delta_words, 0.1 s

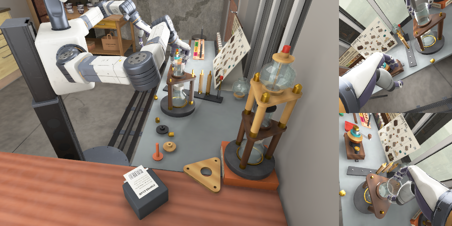R 48 436 978, 1 100 0, 80 0 60, 52, tips 15 13 125, 24 80 125, 7 79 125, -10 42 56, -22 42 51. L -131 436 1219, -2 100 -1, -99 -2 11, 45, tips 15 -17 125, 24 -77 126, 6 -77 125, -10 -40 66, -21 -39 60. Base. Camera 710, 0 61 79, 100 0 0

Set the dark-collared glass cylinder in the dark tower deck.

R down 1 open 5t500497500i500503500m500503500r500500500l501499501 L open 1t500500500i500500500m500500500r500500500l500500500 B500500500
